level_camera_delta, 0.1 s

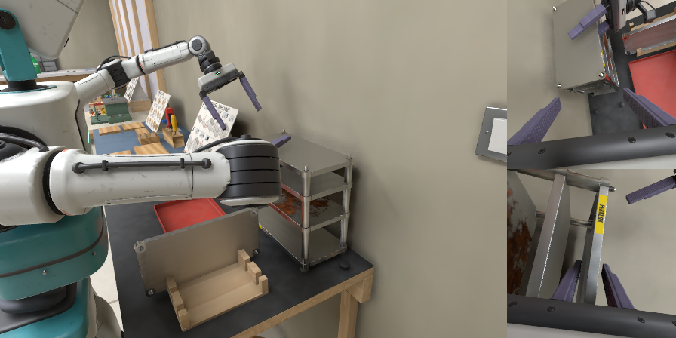R 82 284 839, 59 -10 80, -9 -99 -5, 42. L -53 222 991, 47 84 -27, -83 32 -45, 127. Base. Camera 582, -2 38 92, 100 5 0

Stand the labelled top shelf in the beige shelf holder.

R501500500500501500500 L500500500 B500500500
